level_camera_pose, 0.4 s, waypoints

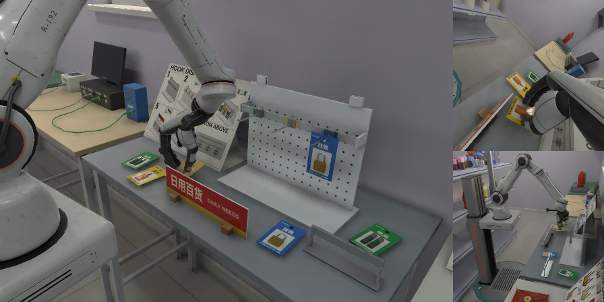R -128 483 917, 5 100 6, -83 1 55, 26, tips 21 43 176, 33 88 177, 9 93 178, -14 61 80, -32 59 73. Base. Camera 542, 1 43 90, 100 -1 0
R468621479505600506417501555026t500500500i500500500m500500500r500500500l500500500 B500500500

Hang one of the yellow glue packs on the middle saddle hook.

R486606464525592530420503560012t502512496i499496499m499493498l501500500
